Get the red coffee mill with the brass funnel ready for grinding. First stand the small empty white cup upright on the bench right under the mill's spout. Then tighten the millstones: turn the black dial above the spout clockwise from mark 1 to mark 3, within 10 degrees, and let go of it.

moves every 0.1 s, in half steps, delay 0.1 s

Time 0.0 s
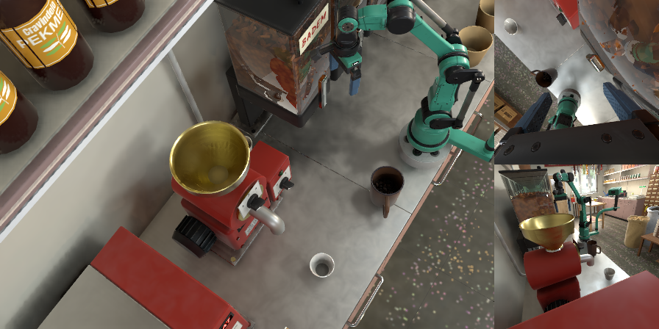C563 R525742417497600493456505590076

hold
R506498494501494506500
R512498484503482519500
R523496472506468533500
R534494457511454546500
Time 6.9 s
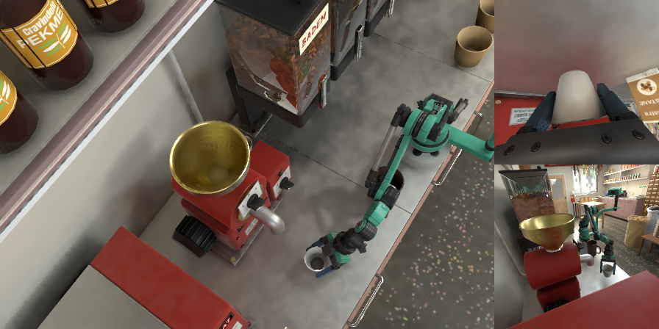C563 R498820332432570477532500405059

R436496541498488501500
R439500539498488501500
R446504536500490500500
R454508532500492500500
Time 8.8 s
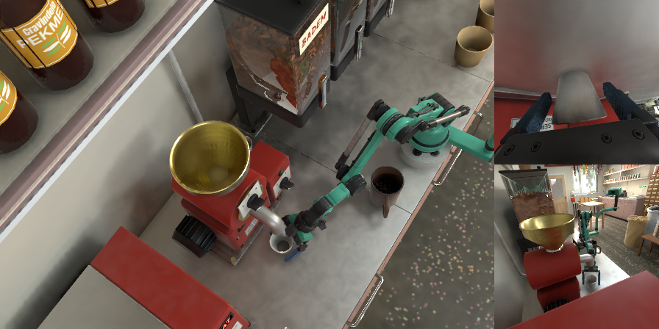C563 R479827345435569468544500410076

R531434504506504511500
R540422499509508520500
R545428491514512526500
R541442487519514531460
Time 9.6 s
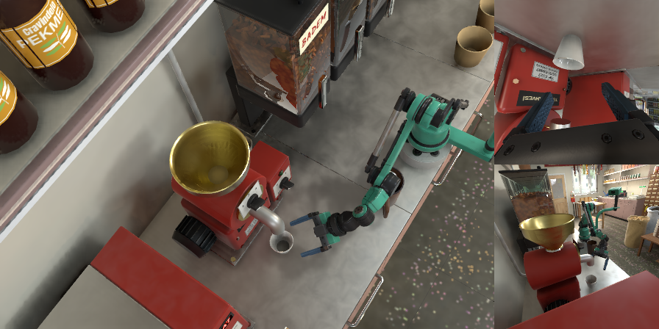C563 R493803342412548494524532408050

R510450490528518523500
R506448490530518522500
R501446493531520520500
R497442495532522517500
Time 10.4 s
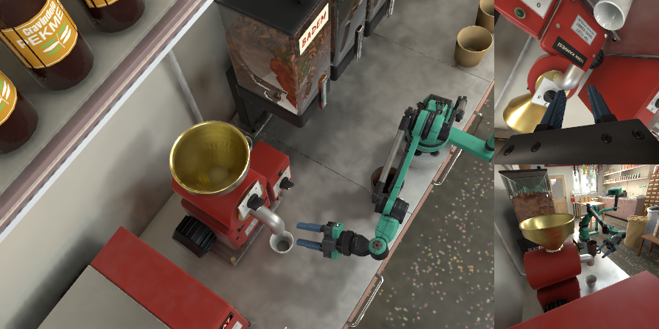C563 R493780340408519535488570430032

R475442509533524507500
R469446514532524505500
R460454524530522504500
R456466528524518503500
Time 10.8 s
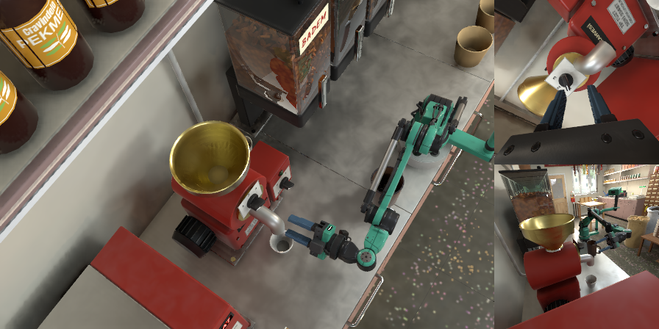C563 R487770342414507551476582448032

R460478526517514502500
R470488521509508500500
R482496512
hold
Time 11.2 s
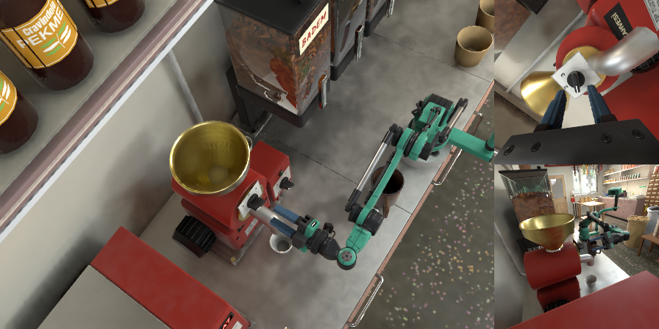C563 R480766347419501558471587459032

R500500500
hold
R498500501
R489500508501500502500
R479500516
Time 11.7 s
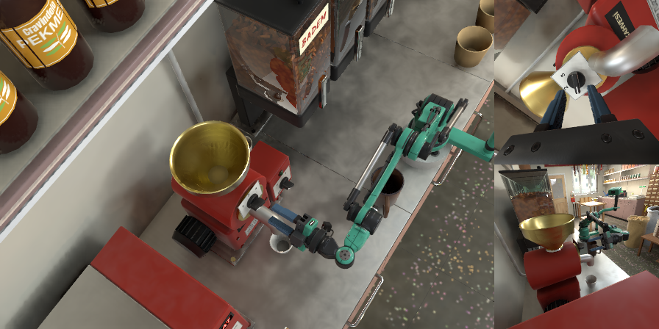C563 R479766347419501558471587459032

R472500520
R472500520
R475500518
R479500516
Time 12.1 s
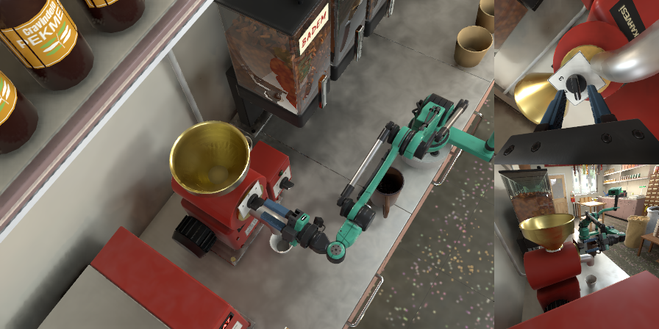C563 R474766351419500558471587459032

R484500513
R487500509
hold
R496500502
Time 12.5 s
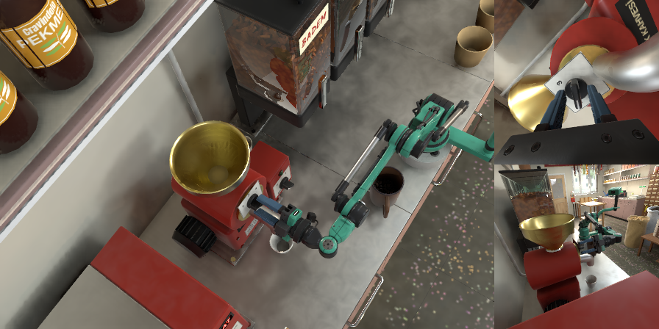C563 R471766354419500558471587459032

hold
R500500500500500500469
hold
hold
hold
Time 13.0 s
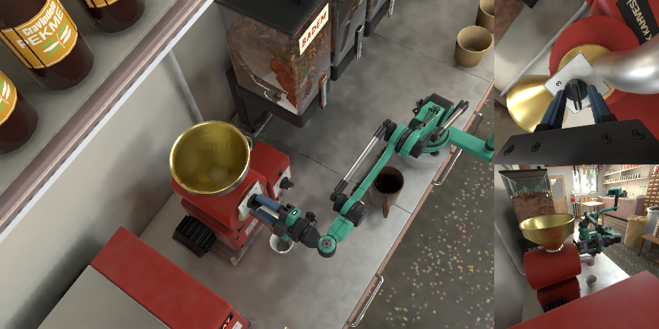C563 R471766354419500558471587459021

hold
hold
R500500500493500504500
R500500500480500513500
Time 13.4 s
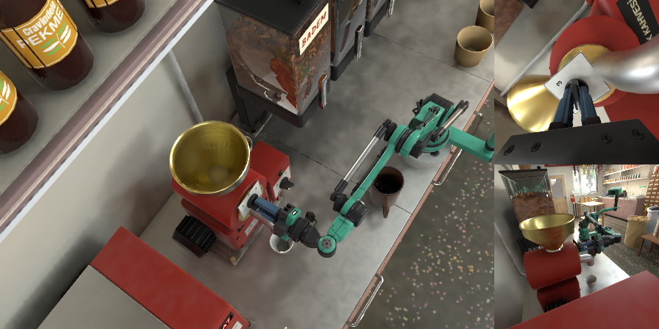C563 R471766354419500558470586458010

R500500500462500527500
R500500500444500539500
R500500500433500548500
R500500500426500553500
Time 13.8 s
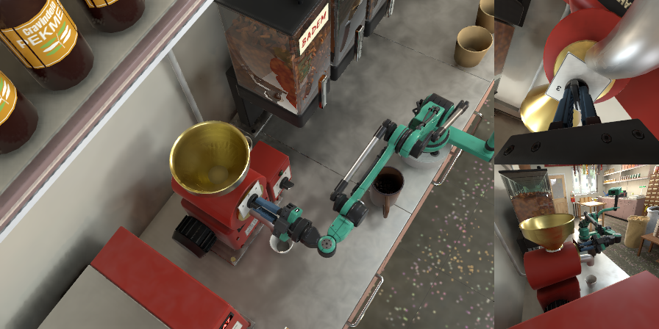C563 R471766354419500558451556432010

R500500500423500555500
R500500500421500556500
R500500500421500556500
R500500500421500556500
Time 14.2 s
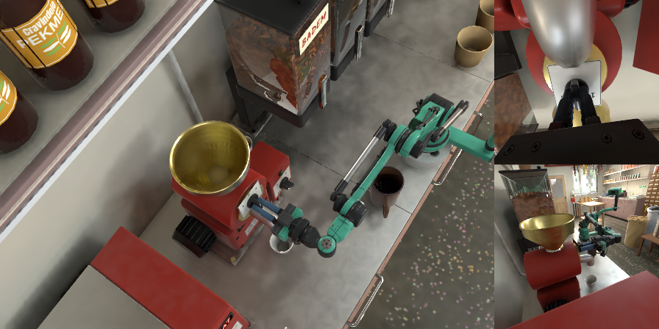C563 R471766354419500558442492419010

R500500500421500556500
R500500500425500554500
R501500502434500547500
R501500502443500542500
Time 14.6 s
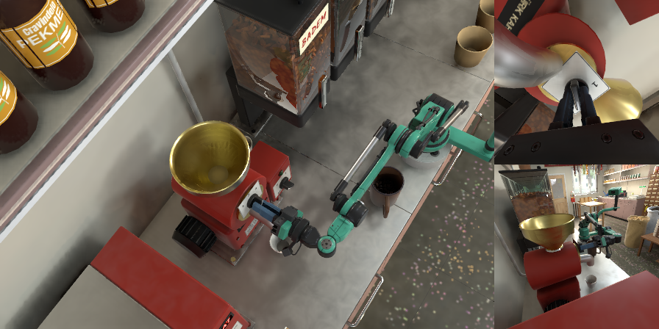C563 R470766354419500558457434439010

R501500502456500533500
R501500502468500524500
R501500502481500515500
hold
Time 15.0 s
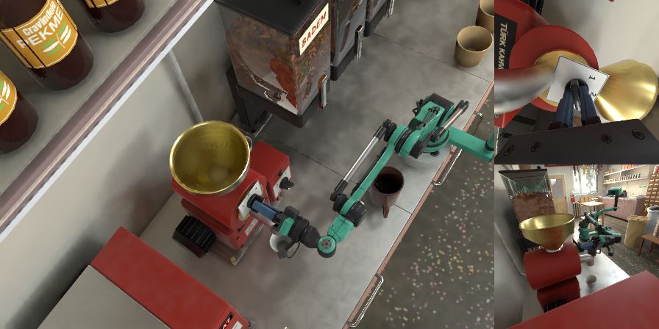C563 R470766354419500558470414458010

hold
R501500502500500500500
hold
hold
R501500502502500499522
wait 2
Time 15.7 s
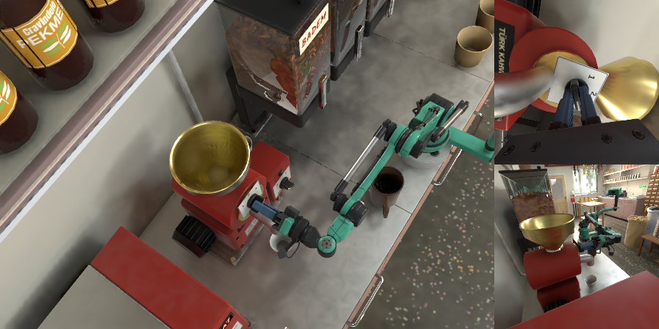C563 R470766354418500558471414459010

hold
hold
hold
R508500494
R523500483
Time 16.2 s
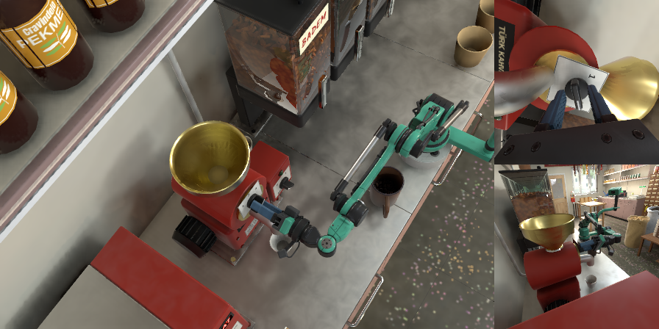C563 R471766354419500558471414458032

R543500470
R560500456
R567500451500500500540
R564500454500502500540
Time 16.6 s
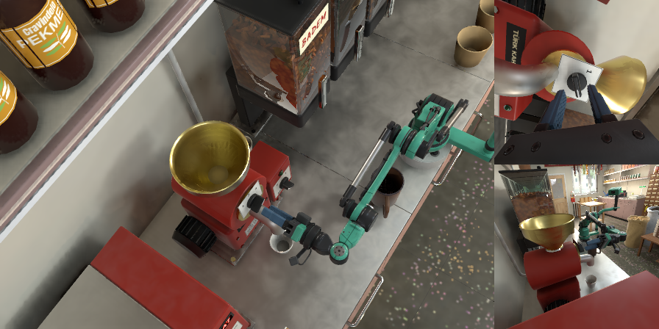C563 R480766347418500558471414458032

R553500463500502500540
R539500472500500500529
R523500483
R510500493
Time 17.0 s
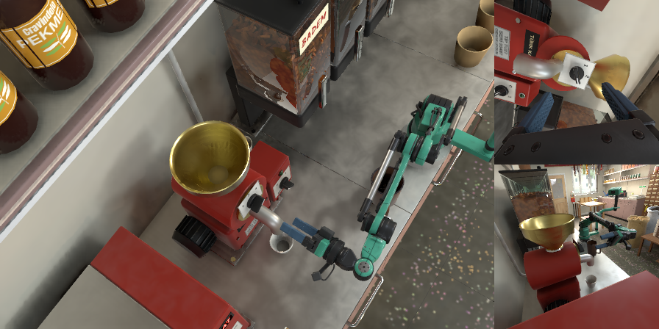C563 R490766340419500558471414458072

hold
hold
hold
hold
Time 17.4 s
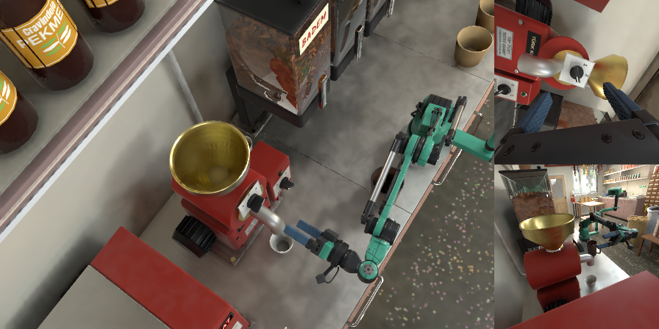C563 R491766339419500558471414458076

hold
hold
hold
hold
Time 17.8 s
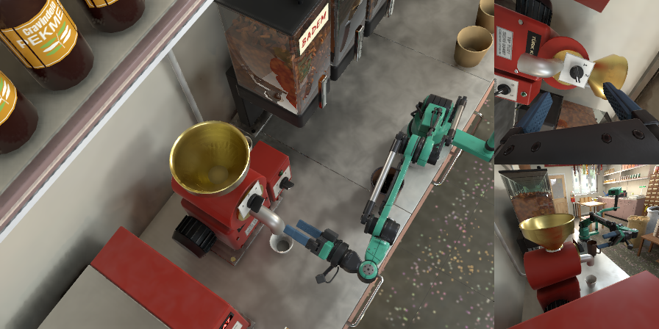C563 R491766339419500558471414458076

hold
hold
hold
hold
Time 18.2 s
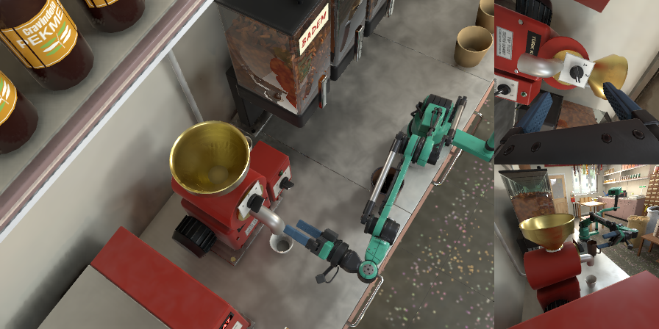C563 R491766339419500558471414458076

done
